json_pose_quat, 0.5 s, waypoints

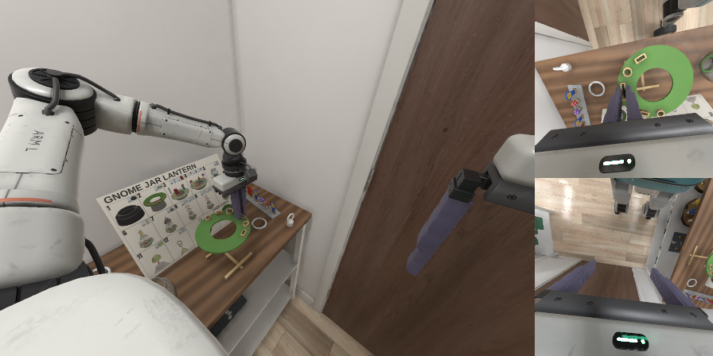R 366 -70 376, 0 0 -100, 0 100 0, 128. L 424 417 164, 1 0 -100, -100 5 -1, 10. Base. Head 40 32. Camera 139 58 589, 65 55 -53, 64 -77 0
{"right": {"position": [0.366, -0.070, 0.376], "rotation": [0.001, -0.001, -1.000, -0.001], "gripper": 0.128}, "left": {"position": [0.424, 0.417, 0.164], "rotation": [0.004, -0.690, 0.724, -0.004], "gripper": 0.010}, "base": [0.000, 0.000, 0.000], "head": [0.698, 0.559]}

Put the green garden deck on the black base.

{"right": {"position": [0.366, -0.070, 0.377]}, "left": {"position": [0.400, 0.396, 0.164], "rotation": [0.001, -0.546, 0.838, -0.001], "gripper": 0.000}, "head": [0.697, 0.559]}
